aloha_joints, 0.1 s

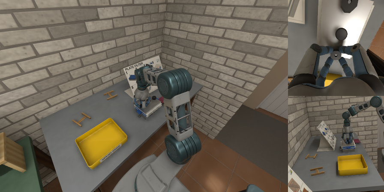R joints 92 -75 20 98 0 62 -165, 430 -280 106, 0 0 -100, -85 53 0, 32, tips 0 -25 158, 26 0 158, 0 26 157, -26 0 158. Torso joints 574. Base. Camera 1 105 704, 55 -51 -66, -69 -73 0
[1.610, -1.314, 0.346, 1.715, -0.001, 1.077, -2.878, 0.20, 0.000, -0.025, 0.158, 0.026, 0.000, 0.158, 0.000, 0.026, 0.157, -0.026, 0.000, 0.158, 0.574, 0.000, 0.000, 0.000]

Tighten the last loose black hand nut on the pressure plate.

[1.609, -1.310, 0.348, 1.713, -0.004, 1.080, -2.896, 0.09, 0.000, -0.010, 0.149, 0.003, 0.000, 0.145, 0.000, 0.004, 0.145, -0.002, 0.000, 0.144, 0.574, 0.000, 0.000, 0.000]
